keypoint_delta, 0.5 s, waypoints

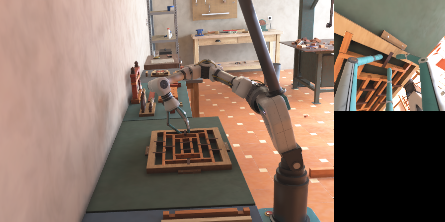R 62 674 1803, 41 91 1, 91 -41 1, 48, tips 0 -31 200, 26 15 200, -26 15 200. Base. Camera 710, -2 29 96, 100 6 0

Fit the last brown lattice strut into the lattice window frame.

R482423475455504499471522499t500499500i501501500m499501500 B500500500
